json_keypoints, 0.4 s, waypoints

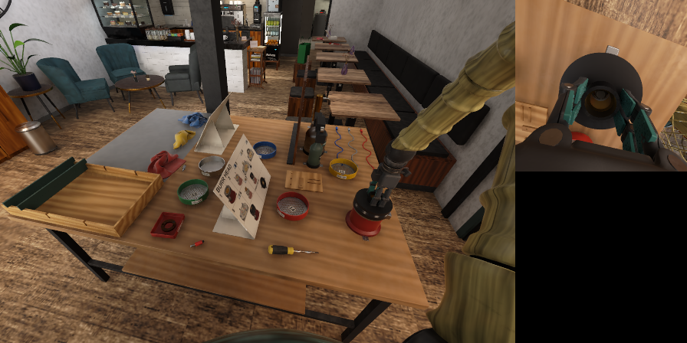R 580 -655 175, 1 0 -100, -89 46 -1, 55. Base. Head -16 40. Camera 131 -25 817, 74 -21 -64, -27 -96 0
{"arm": {"points": [579.0, -654.9, 294.8, 613.1, -672.1, 175.0, 546.4, -637.9, 174.5]}, "base": [0.0, 0.0, 0.000], "head": [-0.278, 0.698]}

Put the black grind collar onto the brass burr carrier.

{"arm": {"points": [579.4, -653.5, 292.8, 587.6, -685.0, 172.7, 573.0, -621.2, 172.8]}, "base": [0.1, 0.2, 0.001], "head": [-0.277, 0.697]}
